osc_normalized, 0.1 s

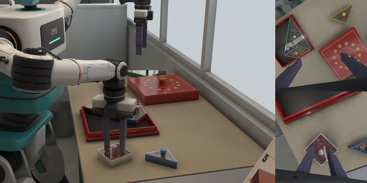R 402 -185 43, 0 0 -100, 99 -13 0, 40. L 412 297 255, 0 0 -100, 0 100 0, 128. Base. Camera 619 -1141 593, -14 93 -35, 99 16 2

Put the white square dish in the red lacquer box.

[0.000, 0.000, 0.000, 0.000, 0.000, 0.000, 1.00, 0.000, 0.000, 0.000, 0.000, 0.000, 0.000, -1.00, 0.000, 0.000, 0.000]
